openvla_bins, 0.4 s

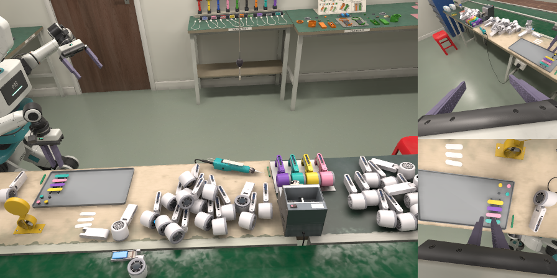R -643 104 1377, 7 79 61, -100 3 7, 22. L -612 -349 1670, 63 77 9, -56 53 -63, 128. Base. Camera 1752, -6 -79 -61

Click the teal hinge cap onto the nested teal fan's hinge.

128 128 128 128 128 128 43 128 128 128 128 128 128 255 82 128 127
